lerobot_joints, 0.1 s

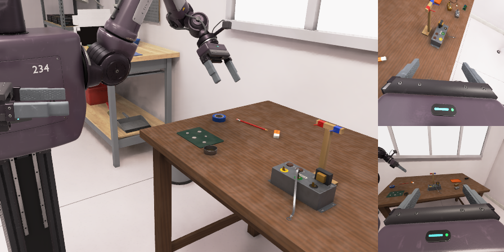R joints 27 26 5 144 -74 1 -100, 367 -4 377, 29 95 -7, 95 -29 10, 110. L joints 168 23 65 113 84 31 -40, 171 589 289, 68 3 -73, 21 -96 16, 110. Torso joints 683. Camera 916 -171 555, -72 58 -38, 63 78 2
{"right_j1.pos": 27.5, "right_j2.pos": 25.6, "right_j3.pos": 4.6, "right_j4.pos": 144.0, "right_j5.pos": -73.8, "right_j6.pos": 0.8, "right_j7.pos": -100.0, "right_grip.pos": 100, "left_j1.pos": 167.8, "left_j2.pos": 23.0, "left_j3.pos": 64.9, "left_j4.pos": 113.2, "left_j5.pos": 83.8, "left_j6.pos": 31.1, "left_j7.pos": -40.4, "left_grip.pos": 100, "t1.pos": 683.0}

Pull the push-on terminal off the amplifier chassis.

{"right_j1.pos": 27.6, "right_j2.pos": 25.7, "right_j3.pos": 4.6, "right_j4.pos": 144.0, "right_j5.pos": -73.9, "right_j6.pos": 0.9, "right_j7.pos": -99.8, "right_grip.pos": 100, "left_j1.pos": 167.7, "left_j2.pos": 23.0, "left_j3.pos": 64.9, "left_j4.pos": 113.3, "left_j5.pos": 83.7, "left_j6.pos": 31.2, "left_j7.pos": -40.3, "left_grip.pos": 100, "t1.pos": 683.0}
